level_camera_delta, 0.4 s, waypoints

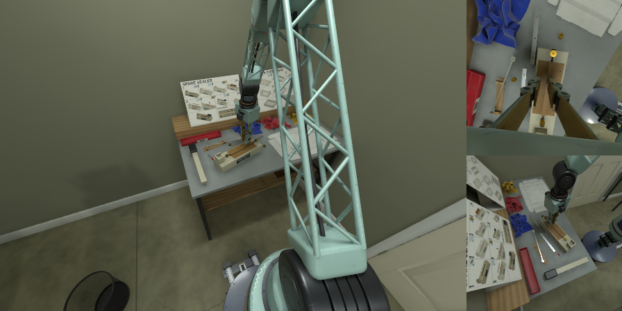R 77 670 810, 0 100 2, 61 1 -79, 22. Camera 792, 0 71 70, 100 0 0

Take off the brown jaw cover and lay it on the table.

R481513469498500500500
